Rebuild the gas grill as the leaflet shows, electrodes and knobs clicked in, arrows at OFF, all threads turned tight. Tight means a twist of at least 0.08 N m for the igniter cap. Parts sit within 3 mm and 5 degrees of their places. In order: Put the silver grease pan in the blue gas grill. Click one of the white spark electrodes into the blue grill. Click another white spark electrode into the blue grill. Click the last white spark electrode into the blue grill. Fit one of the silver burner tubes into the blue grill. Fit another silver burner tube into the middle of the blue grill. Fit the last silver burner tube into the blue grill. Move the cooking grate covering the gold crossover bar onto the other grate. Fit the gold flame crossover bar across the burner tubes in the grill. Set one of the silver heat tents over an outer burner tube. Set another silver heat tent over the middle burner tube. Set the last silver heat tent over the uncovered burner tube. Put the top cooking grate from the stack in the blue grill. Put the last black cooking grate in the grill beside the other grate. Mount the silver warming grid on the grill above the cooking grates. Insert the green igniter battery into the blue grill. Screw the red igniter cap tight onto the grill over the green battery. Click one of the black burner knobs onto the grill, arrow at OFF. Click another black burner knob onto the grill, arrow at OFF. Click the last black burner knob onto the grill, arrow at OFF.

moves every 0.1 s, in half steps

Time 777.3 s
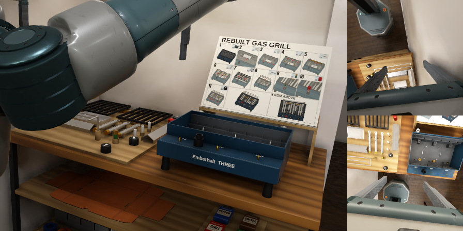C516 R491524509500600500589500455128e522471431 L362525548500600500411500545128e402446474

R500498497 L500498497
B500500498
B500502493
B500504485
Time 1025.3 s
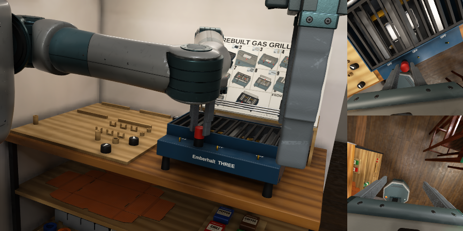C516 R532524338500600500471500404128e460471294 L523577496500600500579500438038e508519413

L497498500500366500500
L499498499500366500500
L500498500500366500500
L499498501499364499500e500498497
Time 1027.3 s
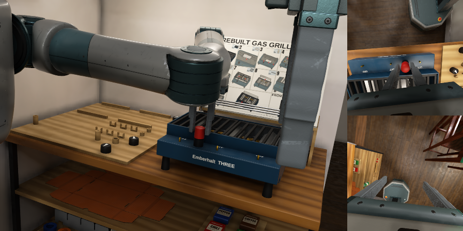C516 R532524338500600500471500404128e460471294 L523577495500600500406500535038e509520413

hold
L497498500500500500500
hold
hold
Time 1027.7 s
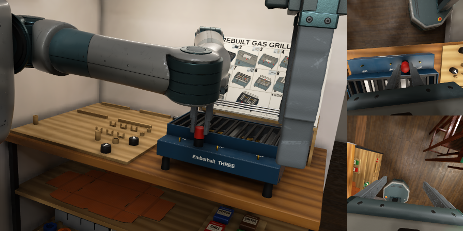C516 R532524338500600500471500404128e460471294 L523577496500600500406500535029e508520413

hold
hold
L499498501500522500500
L499498501500548500500
L500498500500584500500
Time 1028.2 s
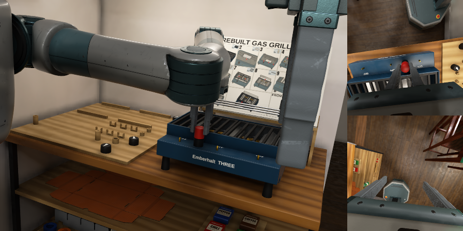C516 R532524338500600500471500404128e460471294 L523577496500600500411500545029e509520413

L500498500500610500500
L500498500501628501500
L500498500501634501500
L500498500501636501500e499496496
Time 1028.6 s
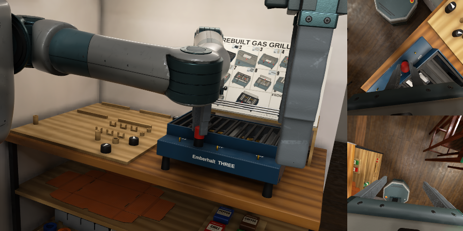C516 R532524338500600500471500404128e460471294 L523577496500600500461500592029e509521413

L500498500501636501500
L500498500503636500500
L500498497501636499500
L500498497501636499500
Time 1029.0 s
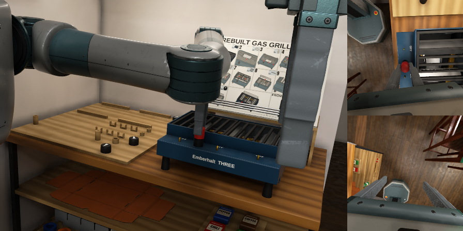C516 R532524338500600500471500404128e460471294 L523577496500600500540500591029e509520413

L500498497501636499500
L500498497501636499500
L500498497501636499500
L499498496501636499500
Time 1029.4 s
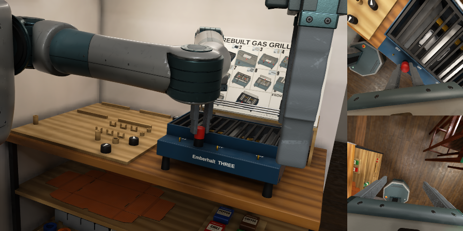C516 R532524338500600500471500404128e460471294 L523577496500600500594500533029e509520413

L499498496501636499500
L499498496500636500500e497498492
L499498496500636500500
L499498496500636500500
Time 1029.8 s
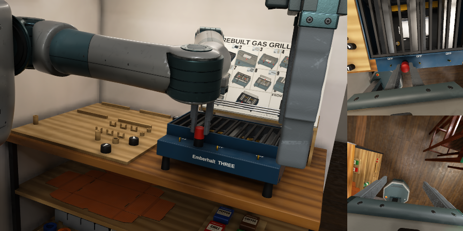C516 R532524338500600500471500404128e460471294 L523577496500600500589500454029e509519413

L497498497500636500500
L496498496501636501500
L496498496501636501500
L496498496501636501500
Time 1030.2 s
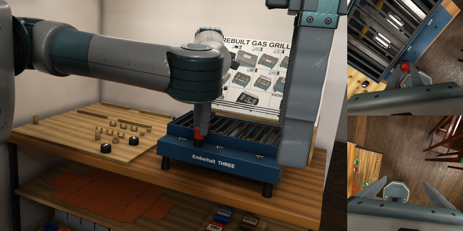C516 R532524338500600500471500404128e460471294 L524577496501600500528500404029e509519413

L497498497501636501500
L496498499501634501500
L496498499501634501500
L496498499501636501500
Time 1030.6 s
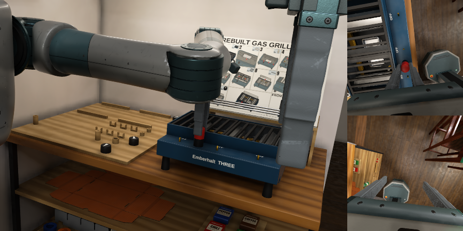C516 R532524338500600500471500404128e460471294 L524577496501600500450500414029e509519413

L496498499501632501500e497496492
L496498499501612501500
L497498500501586501500
L497498500501552501500
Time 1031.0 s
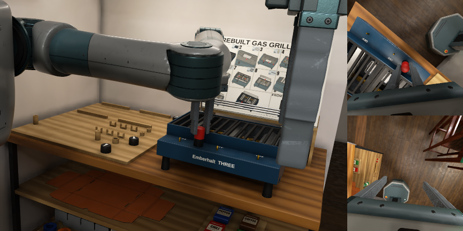C516 R532524338500600500471500404128e460471295 L523577495500600500406500466029e509518413

L497498500500526500500
hold
hold
hold
hold
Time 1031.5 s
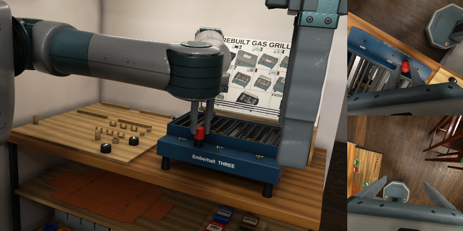C516 R532524338500600500471500404128e460471295 L523577496500600500403500477029e509518413

L497498500500500500510
hold
hold
hold
L499498501500488500500
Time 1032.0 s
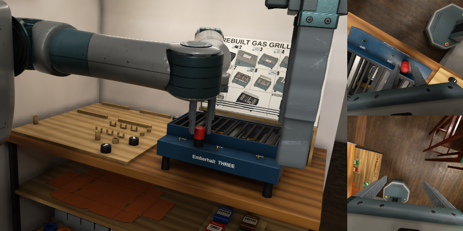C516 R532524338500600500471500404128e460471295 L523577495500600500403500477039e509518413

L497498500500468500500
L497498500500438500500
L497500500501410499500
L500500500501388499500
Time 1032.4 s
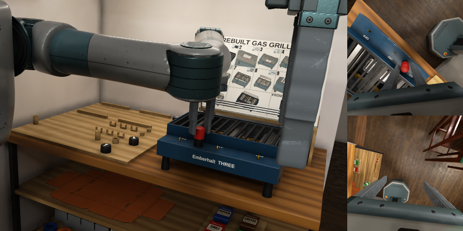C516 R532524338500600500471500404128e460471295 L523577495500600500415500448039e508518413

L500498500500378497500
L499498501499376499500
L497498500499374499500
L497498500499374499500
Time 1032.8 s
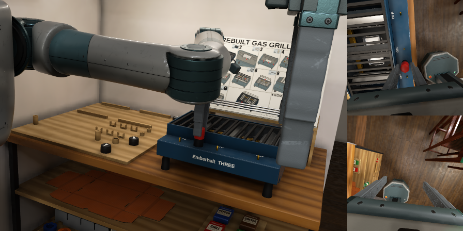C516 R532524338500600500471500404128e460471295 L523577496500600500472500404039e509519413

L497498500499374499500
L497498500499374499500
L497498500500374500500
L497498500500374500500
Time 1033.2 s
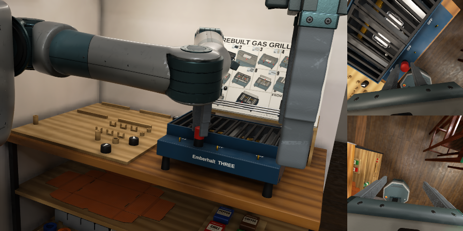C516 R532524338500600500471500404128e460471295 L523577496500600500546500411039e509520413

L499498499500374500500
L497498500499374499500
L499498501500374497500
L499498501500374500500
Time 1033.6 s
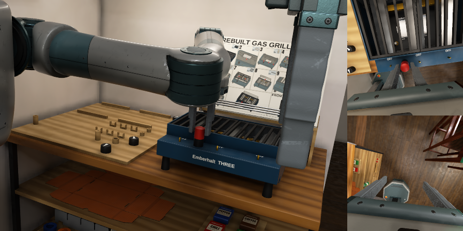C516 R532524338500600500471500404128e460471295 L523577495500600500595500468039e509521413

L497498500500376500500e499500499
L497498500500376500500
L497498500500374500500
L497500500500386500500
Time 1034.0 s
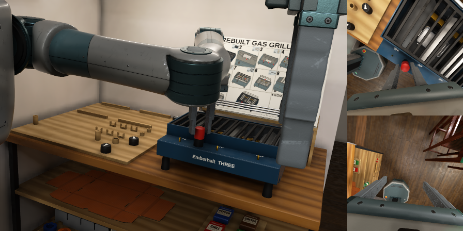C516 R532524338500600500471500404128e460471294 L523577495500600500591500541039e508521413

L499498501499406499500
L499498501499434499500
hold
L497498500500486500500
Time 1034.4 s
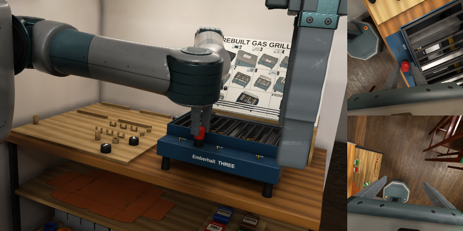C516 R532524338500600500471500404128e460471294 L523577496500600500564500577039e509521413

hold
L499498499500500500495
hold
L497498500500500500495
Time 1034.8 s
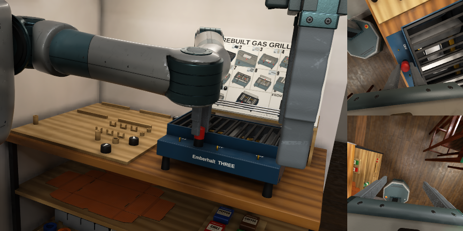C516 R532524338500600500471500404128e460471294 L523577495500600500563500578034e509521413

hold
L497498500500500500495
hold
L497498500500500500495
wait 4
L496498499
hold
hold
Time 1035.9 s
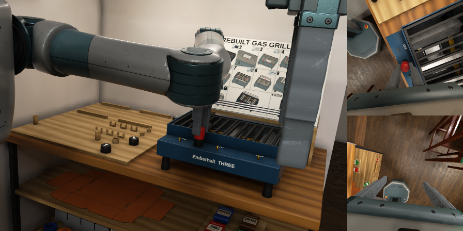C516 R532524338500600500471500404128e460471294 L523577496500600500563500578029e509521413

L496498499500520500500
L496498499500542500500
L496498499500572500500
L496498499501594501500
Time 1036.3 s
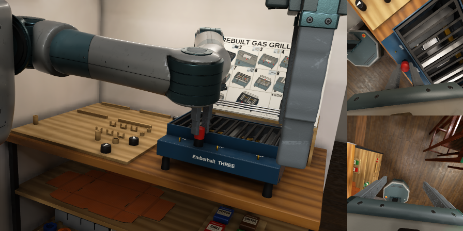C516 R532524338500600500471500404128e460471294 L523577496500600500582500557029e509521413

L496498499501608501500
L496498499501614501500
L496498499500614500500e499498496
L496498499500614500500
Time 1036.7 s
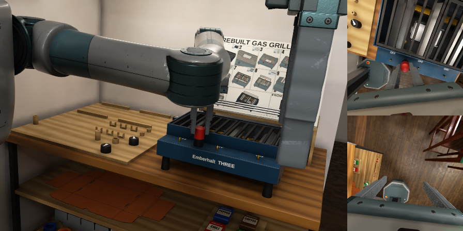C516 R532524338500600500471500404128e460471294 L523577496500600500600500494029e508521413

L496498499500616500500
L497498497501616501500
L499498499501616501500
L499498499501612501500e499496496
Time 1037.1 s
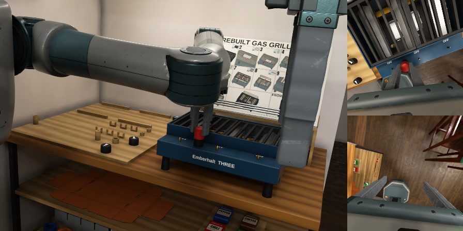C516 R532524338500600500471500404128e460471294 L523577496500600501573500432029e508521413

L499498499500596500500
L499498499500578500500
L499498499500564500500
L499498499500558500500
